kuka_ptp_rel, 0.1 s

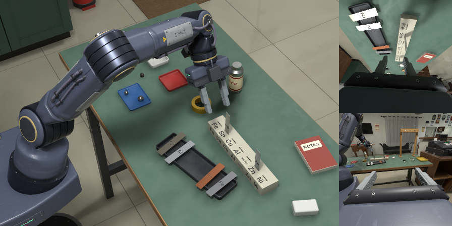R joints 21 24 7 114 68 74 38, 428 -94 1066, 15 99 -7, 99 -14 7, 110. L joints 19 28 -92 92 -117 -85 61, 208 623 1007, 51 -1 -86, 0 100 -1, 44. Torso joints 487. Camera 1042 75 2049, -61 30 -73, 48 88 -4

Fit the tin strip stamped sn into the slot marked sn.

L: PTP_REL {A1 -6.66, A2 -0.40, A3 -6.34, A4 2.50, A5 -1.06, A6 -0.30, A7 0.09}
L: GRIP(70.0)
